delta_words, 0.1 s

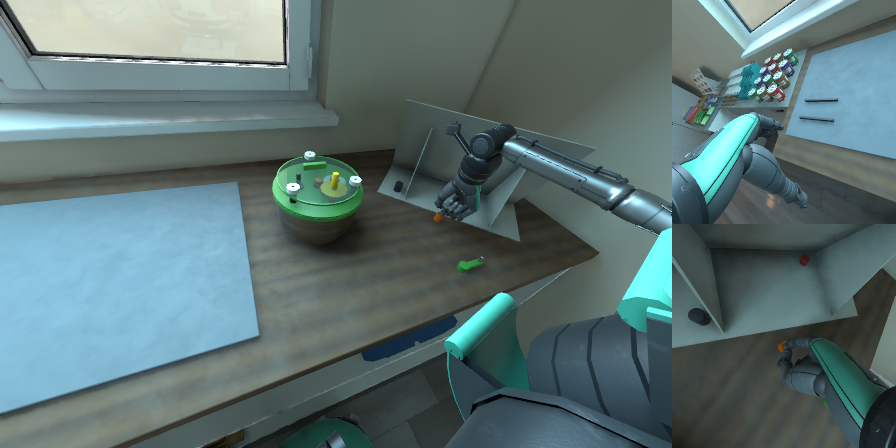R 299 393 466, -50 86 -9, 80 50 34, 0, tips 33 78 95, 29 110 121, 5 40 64, -10 38 59, -22 38 54. L -524 236 -79, 0 100 0, 90 0 -43, 96, tips 15 12 123, 21 -106 124, 4 -106 125, -13 -107 122, -28 -104 102. Base. Head -35 35. Camera 449, 8 70 71, 99 -12 0

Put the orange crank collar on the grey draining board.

R left 1 down 4 near 1 tipaway 0i499500500m500500500r500500500l500500500 L right 0
